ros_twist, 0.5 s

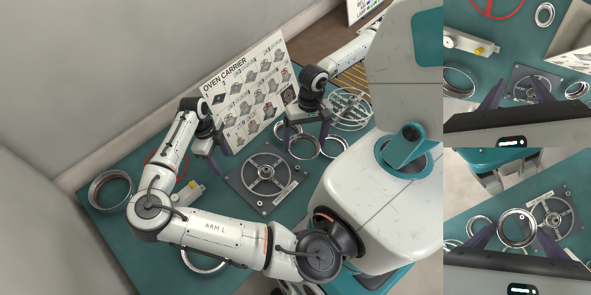R 319 -68 117, -18 9 -98, 48 88 -1, 108. L 433 189 122, -19 -13 -97, 56 -83 0, 69. Base. Camera 31 403 895, 49 -27 -83, -58 -81 -8

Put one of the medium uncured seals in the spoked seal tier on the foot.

right_twist: {linear: {x: 0.049, y: 0.220, z: -0.025}, angular: {x: 0.00, y: -0.01, z: -0.29}}
right_gripper: {position: 0.098}
left_twist: {linear: {x: 0.136, y: 0.203, z: 0.000}, angular: {x: 0.13, y: -0.29, z: -0.62}}
left_gripper: {position: 0.069}
cmd_vel: {linear: {x: 0.000, y: 0.000}, angular: {z: 0.000}}
